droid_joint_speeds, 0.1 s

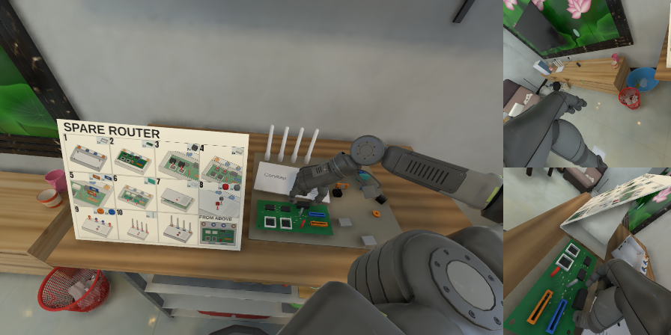R joints 103 118 -109 123 109 -55 -52, 265 -421 51, 0 0 -100, 68 74 0, 30, tips 15 16 125, 15 77 125, 6 44 74, -9 40 66, -21 39 59. L joints 85 104 -33 127 99 -94 37, 296 417 327, 0 0 -100, -98 -17 0, 96, tips 15 12 123, 21 -106 124, 4 -106 125, -13 -107 122, -28 -104 102. Torso joints 223. Base. Head -39 40. Camera 109 -54 533, 52 -48 -70, -63 -77 7

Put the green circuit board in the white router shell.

[0.09, -0.01, -0.13, -0.03, -0.05, 0.02, 0.00, 0.69, 0.000, 0.000, 0.000, 0.000, 0.000, 0.000, 0.000, 0.000, 0.000, 0.000, 0.000, 0.000, 0.000, 0.000, 0.000, 0.00, 0.01, -0.02, 0.01, 0.00, 0.01, 0.00, 0.00, 0.000, 0.000, 0.000, 0.000, 0.000, 0.000, 0.000, 0.000, 0.000, 0.000, 0.000, 0.000, 0.000, 0.000, 0.000, 0.003, 0.000, 0.000, 0.00, 0.00, 0.00]
